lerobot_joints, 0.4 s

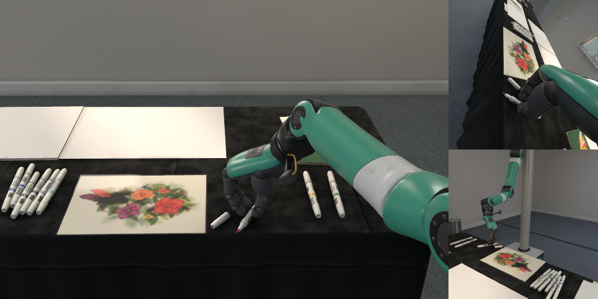R joints -18 27 61 23 -56 -53, 712 285 771, 13 -7 -99, 49 87 0, 10, tips 22 43 154, 30 74 155, 6 73 155. Camera -99 350 1388, 86 -1 -51, -1 -100 0
{"j1.pos": -18.1, "j2.pos": 26.7, "j3.pos": 60.8, "j4.pos": 22.6, "j5.pos": -56.2, "j6.pos": -52.9, "grip.pos": 8, "thumb_x.pos": 21.8, "thumb_y.pos": 42.9, "thumb_z.pos": 153.6, "index_x.pos": 30.1, "index_y.pos": 74.1, "index_z.pos": 154.8, "middle_x.pos": 5.7, "middle_y.pos": 72.5, "middle_z.pos": 155.0}

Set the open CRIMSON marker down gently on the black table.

{"j1.pos": -18.4, "j2.pos": 26.0, "j3.pos": 71.6, "j4.pos": 20.3, "j5.pos": -65.5, "j6.pos": -48.4, "grip.pos": 31, "thumb_x.pos": 21.6, "thumb_y.pos": 28.0, "thumb_z.pos": 153.6, "index_x.pos": 30.1, "index_y.pos": 89.6, "index_z.pos": 154.9, "middle_x.pos": 5.7, "middle_y.pos": 88.3, "middle_z.pos": 155.2}
